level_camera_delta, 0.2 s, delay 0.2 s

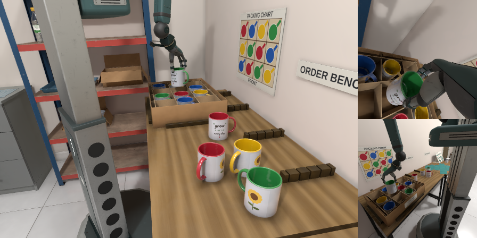R -16 230 1208, 6 100 -4, 61 -1 79, 72, tips 15 4 125, 22 92 126, 4 90 125. Base. Camera 442, -2 41 91, 100 5 0

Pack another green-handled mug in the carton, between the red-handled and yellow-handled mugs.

R500537501500500500485t502539494i499471498m501487498 B500500500
